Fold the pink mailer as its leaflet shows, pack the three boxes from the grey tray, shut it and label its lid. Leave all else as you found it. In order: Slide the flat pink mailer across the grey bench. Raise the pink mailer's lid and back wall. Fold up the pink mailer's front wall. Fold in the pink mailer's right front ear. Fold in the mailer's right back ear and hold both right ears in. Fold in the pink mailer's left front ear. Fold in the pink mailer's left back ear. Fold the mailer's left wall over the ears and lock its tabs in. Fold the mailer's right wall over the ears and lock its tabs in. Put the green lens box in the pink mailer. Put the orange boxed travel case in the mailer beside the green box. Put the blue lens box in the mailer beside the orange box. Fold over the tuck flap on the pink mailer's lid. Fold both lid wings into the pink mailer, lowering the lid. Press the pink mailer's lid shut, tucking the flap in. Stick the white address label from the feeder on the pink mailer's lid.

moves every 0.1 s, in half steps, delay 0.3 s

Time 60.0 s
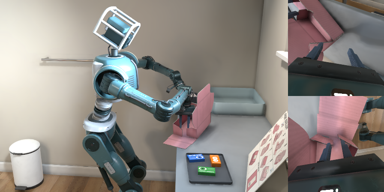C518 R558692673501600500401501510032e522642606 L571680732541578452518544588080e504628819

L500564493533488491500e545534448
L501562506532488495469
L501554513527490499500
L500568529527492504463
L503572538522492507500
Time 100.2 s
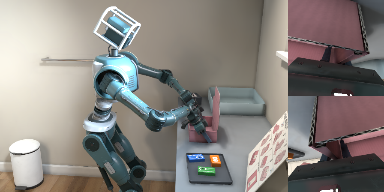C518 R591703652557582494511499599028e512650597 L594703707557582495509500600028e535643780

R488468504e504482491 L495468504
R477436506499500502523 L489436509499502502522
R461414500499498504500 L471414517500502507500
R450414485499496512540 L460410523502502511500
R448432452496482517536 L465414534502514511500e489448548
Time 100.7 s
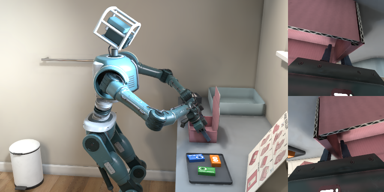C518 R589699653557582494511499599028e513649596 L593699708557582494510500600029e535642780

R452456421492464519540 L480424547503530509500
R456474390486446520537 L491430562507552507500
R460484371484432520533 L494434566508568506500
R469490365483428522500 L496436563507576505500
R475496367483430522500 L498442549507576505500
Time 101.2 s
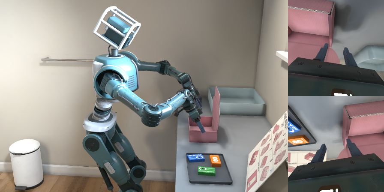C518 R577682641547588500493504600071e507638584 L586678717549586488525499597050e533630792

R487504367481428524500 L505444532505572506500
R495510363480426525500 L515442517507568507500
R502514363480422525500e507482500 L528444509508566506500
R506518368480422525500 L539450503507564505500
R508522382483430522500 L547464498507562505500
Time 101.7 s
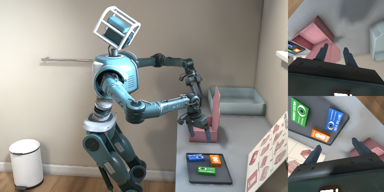C518 R570681603522597508429510570099e489628569 L587660730527590465582497557050e523620806

R508530404485442519500 L553482490507558505500
R507544437488462511500 L560496466507552505500
R504552469492478504500 L565504445505546503500
R501542488 L545506456504530501500
R501518496 L520504482
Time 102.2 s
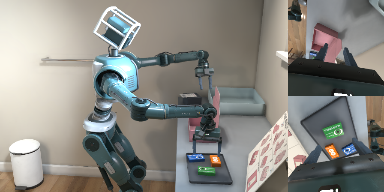C518 R572686577501600503403501524099e495627572 L597652729505592461599499512050e532617795

L503500502501500498500
hold
hold
hold
R498520496
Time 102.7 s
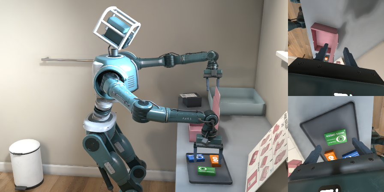C518 R572693574500600500402500518099e497629573 L605652722497593463600501494050e541615778

R495542494500498500500
R495552494
R499546497
R500536500
R500526500
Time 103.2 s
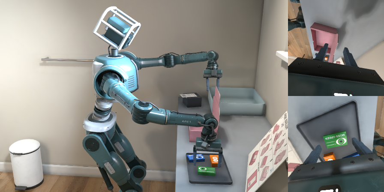C518 R571698573500600500401500517099e497631574 L605652722497593463600500494050e541615778

R500514500
hold
hold
R500500500500500500497
hold
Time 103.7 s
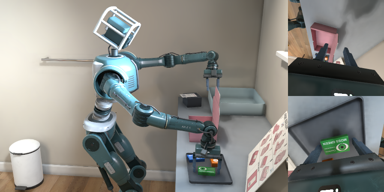C518 R571705573500600500401500517099e497634575 L605652722497593463600500494050e541615778

hold
R500500500500500500497
hold
R500500500500500500497
hold
R500500500500500500497
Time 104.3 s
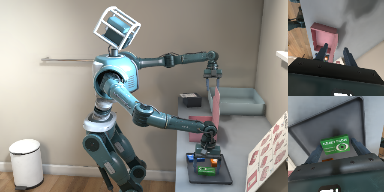C518 R571706573500600500401500517093e497634575 L605652722497593463600500494050e541615778

hold
R500500500500500500497
hold
R500500500500500500497
hold
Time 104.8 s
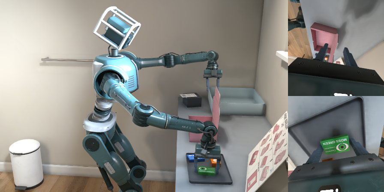C518 R571706573500600500401500517087e497634575 L605652722497593463600500494050e541615778

R500500500500500500497
hold
R500500500500500500497
hold
hold
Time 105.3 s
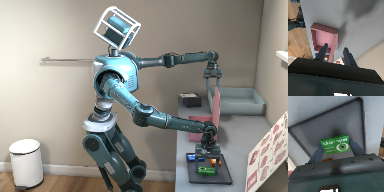C518 R571706573500600500401500517078e497634575 L605652722497593463600500494050e541615778

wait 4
R500498500
hold
hold
hold
R500470500
R500440500e493470488
R500410500e493458485
R498404503
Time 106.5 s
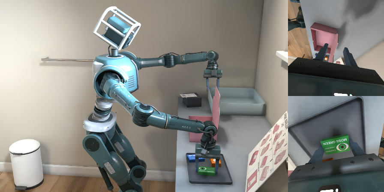C518 R571705573500600500401500517077e497634575 L605652722497593463600500494050e541615778

R496422527
R496452555500498500500
R495472596500496500500
R493478626501496498500
R494484644499494497500e528498516
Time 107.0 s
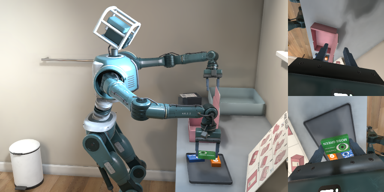C518 R571684577501600500401501517077e495626572 L605652722497593463600500494050e541615778

R496488648
R503492645501496498500e527502521 Le499492502
R509496639501496498500e556506546
R513500633
R516500632500498500500
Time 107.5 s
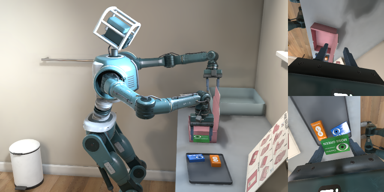C518 R570680610503600499401503513077e500626575 L605652722497593463600500494050e541616778

R517504628
R519504625501498498500
R520504620
R517504616
R517506606
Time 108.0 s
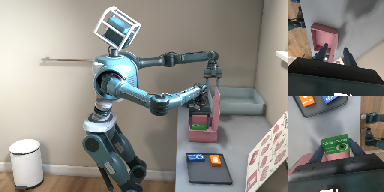C518 R574680645504600500401504511077e516628590 L605652722498593463600500494050e541614778

R516508601e534498584
R516512593e528496582
R517512589
R514516585
R515518581
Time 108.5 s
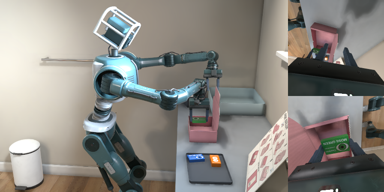C518 R578681673504600500401504510077e528630613 L605652722497593463600500494050e541614778

R514520575 L500500500
R514518565
R509512540
hold
R502500501
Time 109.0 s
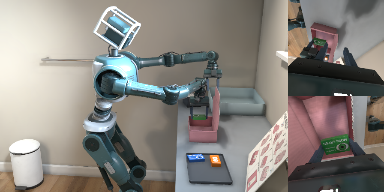C518 R582686694504600500401504510077e532630634 L605652722497593463600500494050e541614778

hold
R502504501
R506520499499500497500
R510540500499500494500
R508554498
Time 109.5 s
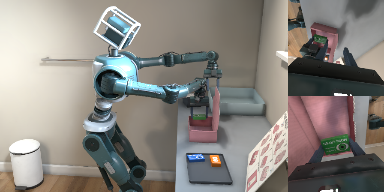C518 R583687698504600500401504510077e532631640 L605652722497593463600500494050e541614778

R504556501
R500550500
R500542500
R500532500
R500522500500502500511
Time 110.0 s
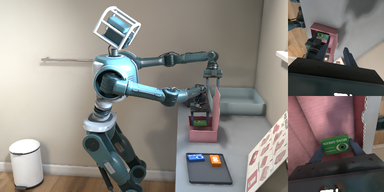C518 R584698698506600500401506510077e531635642 L605652722497593463600500494050e541614778

hold
hold
hold
hold
hold
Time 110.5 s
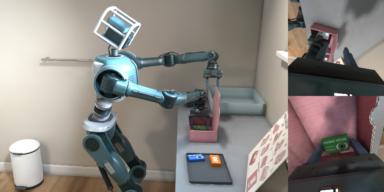C518 R584705698506600499401506511088e530639644 L605652722497593463600500494050e541614778

R500466500e507478490
R499432497e512462482
R498408489
R491410477
R487434452
R480464426
R476484397
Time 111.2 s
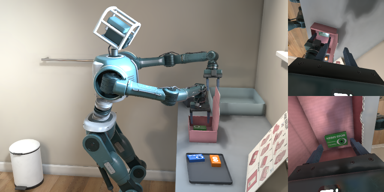C518 R584693697507600500401507511088e532633640 L605652722497593463600500494050e541614778

R474490378e473496377
R474492368e464494379
R476492365499502502506e454492383
R478494362501516503500
R482492359501534503513
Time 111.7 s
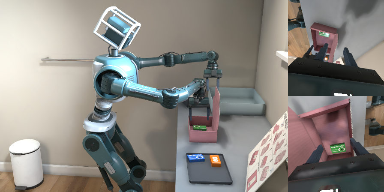C518 R579683676507600500401507511088e529630617 L605652722497593463600500494050e541614778

R482492357502552504500
R482494359502564504504
R485496373501570503500
R491498389501570503500e452490453
R507502405501572503500
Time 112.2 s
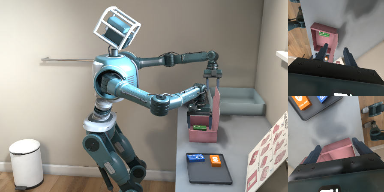C518 R574680640506600499405505532101e515629589 L605652722497593463600500494050e541614778

R524506415503578502500
R539514425503582502500
R551518429502584504500
R553524440501576503500
R548530451502564501500
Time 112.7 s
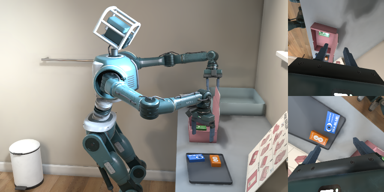C518 R574680611503600499445502583105e505628579 L605652722498593463600500494050e541614778

R533544469500544500500
R520554485500522500500
R508538496500508500500
R503514499
hold
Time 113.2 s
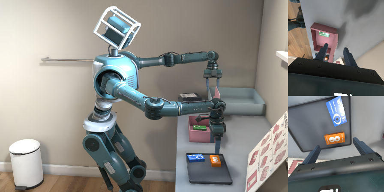C518 R585688597500600501504499600105e511631585 L605652722498593463600500494050e541614778

R500500500498498499500
hold
R500504500500500500497
R498520499500500500500
R499540497e498510503
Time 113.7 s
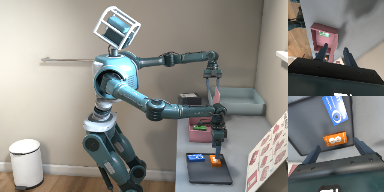C518 R586693596500600500507500600105e512633586 L605652722498593463600500494050e541614778

R499550497e501512506
R501546498
R500536500
R498526499
R500512500
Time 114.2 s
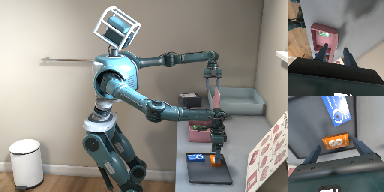C518 R586701596500600500507500600102e512635588 L605653722497593463600500494050e541614778

R500504500
hold
R500500500500500500497
hold
R500500500500500500497
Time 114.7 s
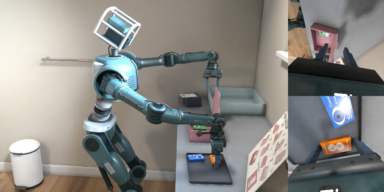C518 R586705596500600500507500600102e512637589 L605652722497593463600500494050e541614778

hold
R500500500500500500497
hold
R500500500500500500497
hold
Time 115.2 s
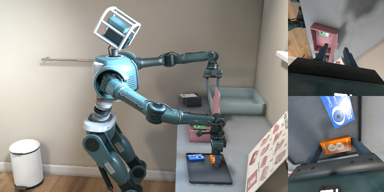C518 R586705596500600500507500600096e512637589 L605652722497593463600500494050e541614778

R500500500500500500497
hold
R500500500500500500497
hold
R500500500500500500497
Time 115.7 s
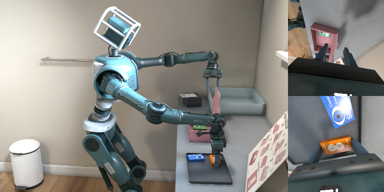C518 R586705596500600500507500600087e512637589 L605652722497593463600500494050e541614778

hold
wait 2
R500472500
R500440500
R500410500
R497402501500498500500
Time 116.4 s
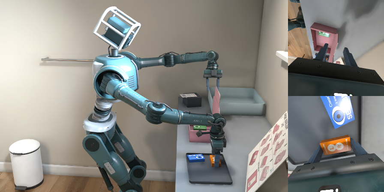C518 R586705596500600500507500600083e512637589 L605652722497593463600500494050e541614778

R490424508500486500500
R480454518500470500500
R466474532498446499500
R455478544498426499500e475486473
R449484557498414499500
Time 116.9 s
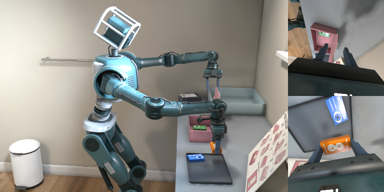C518 R585686596501600500503500600083e511630584 L605652722497593463600500494050e541614778

R451486564498410499500
R460492569497414498500
R471494575498422499500
R486498580498436499500
R502500589500448500500
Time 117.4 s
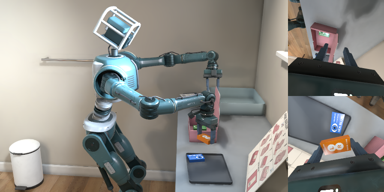C518 R574680608502600499442502582083e504627578 L605652722497593463600500494050e541614778

R513502606500454500500e551502549
R517502623500454500500e559496562
R518502633499458497500
R519504634499466497500
R518506626498476499500
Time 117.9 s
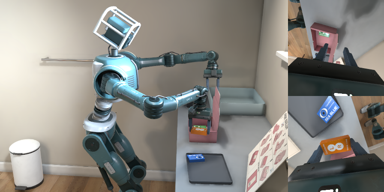C518 R572680631504600499407504537083e511628584 L605652722497593463600500494050e541614778

R518508615500484500500
R517512599
R518520587
R520528577
R520532567
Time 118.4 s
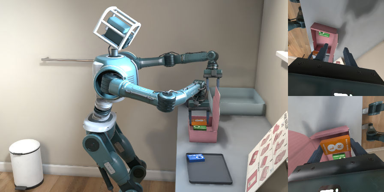C518 R577681664505600499401505510083e526629607 L605652722497593463600500494050e541614778

R513522541
R504508515
hold
hold
R510520500499500497500
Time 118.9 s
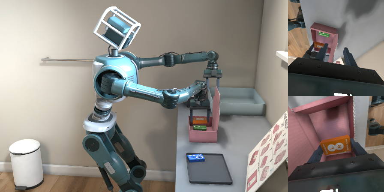C518 R581687683505600500401505510083e531632624 L605652722497593463600500494050e541614778

R516542501e498512511
R512556501499498497500e498518511
R506554502e496520509
R503550499
R500542500
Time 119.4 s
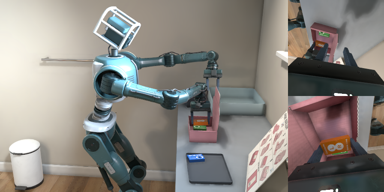C518 R583691683506600500401506510083e530634626 L605652722497593463600500494050e541614778

R500532500
R499522502500500500511
R500510500
hold
hold
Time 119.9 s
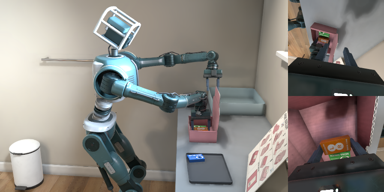C518 R583703683507600499401507509083e529639628 L605652722497593463600500494050e541614778

R500500500
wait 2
R500470500
R498436499
R498408492
R493406478
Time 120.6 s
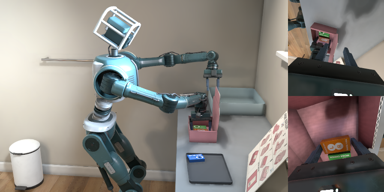C518 R584705683507600499401507509094e529639628 L605652722497593463600500494050e541614778

R482428452
R473458423e483478418
R470478399e470486402
R473484384500502500500e459490397
R477490375501510503500e451494401
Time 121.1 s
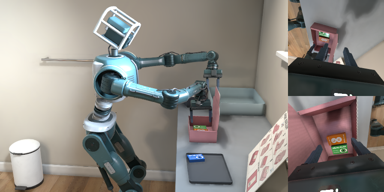C518 R582685678507600500401507509094e530631620 L605652722497593463600500494050e541614778

R483492372501518503504
R486494369501530503500
R486494369502538504504
R487496374502544504500
R482500381501548503500
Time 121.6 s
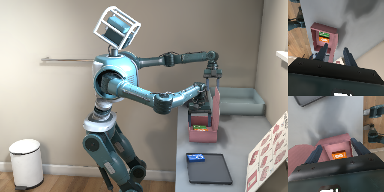C518 R575681648507600500401507516095e519629595 L605652722497593463600500494050e541614778

R460506388502556504500e436490441
R433512396501566506500
R409522406501572506500
R402534423502568504500
R424550448502550504500
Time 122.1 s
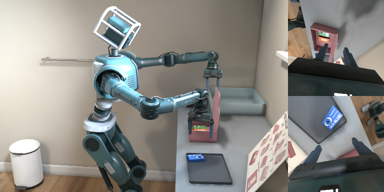C518 R570680616504600500416503554099e503627577 L605653722497593463600500494050e541614778

R456560472502528504500
R482542490501512503500
hold
R500500500
R502500501
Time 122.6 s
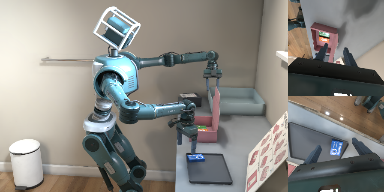C518 R550690599500600500451500587099e483628566 L605652722498593463600500494050e541614778

R502502501500496500500
R508500503500484500500
R512500503500472500497
R515500506500464500500
R515500506500462500500
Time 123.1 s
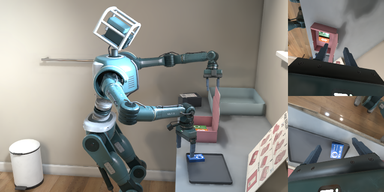C518 R550693599500600500451500587099e482629566 L605652722497593463600500494050e541614778

R515500506501462498500
R515500503501462498500
R515500506500462500500
R515500506500462500500
R514500505500464500500
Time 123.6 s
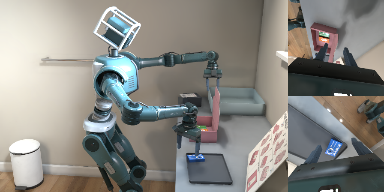C518 R554693600500600501426500567096e486629567 L605652722497593463600500494050e541614778

R514500505500464500497e511496505
R515498506498462499497e513496506
R517498504499462497500e513498506
R514502505500462500500e513498506
R514502505500464500500
